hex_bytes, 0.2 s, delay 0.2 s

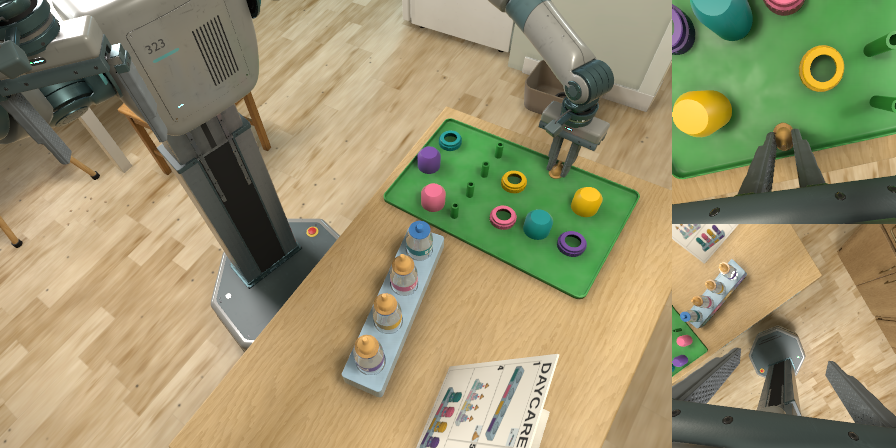R -378 453 476, 0 100 0, -99 0 -17, 128. L 397 977 776, 0 100 0, -74 0 67, 24. Base. Camera 998, -12 82 56, 99 14 0

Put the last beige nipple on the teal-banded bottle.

80080080080080080000089682D6D7800800800D23800800800
